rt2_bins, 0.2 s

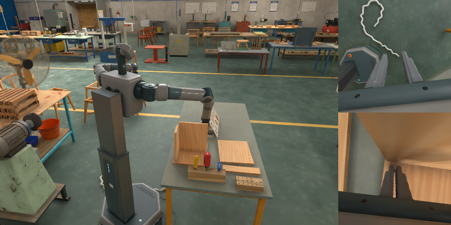R 506 -449 45, -30 -16 -94, -48 88 0, 6. L 562 417 354, 0 0 -100, 100 -1 0, 36. Base. Camera -1016 -1285 1220, 70 56 -44, 62 -78 -1

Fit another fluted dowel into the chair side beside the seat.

0 128 128 121 128 128 130 255 128 128 128 128 128 128 183 128 128 128
